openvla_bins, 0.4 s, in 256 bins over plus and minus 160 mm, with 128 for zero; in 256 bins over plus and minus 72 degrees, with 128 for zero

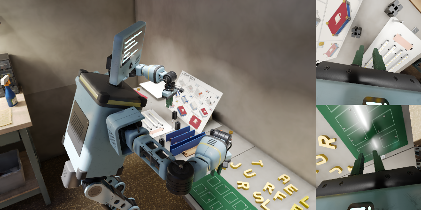R 282 330 1169, 0 86 51, -96 14 -25, 24. L 79 0 1657, 1 86 52, -62 41 -67, 24. Base. Camera 1842, 1 -86 -51

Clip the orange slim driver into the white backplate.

128 128 128 128 128 128 56 146 119 129 128 125 126 56 128 128 128
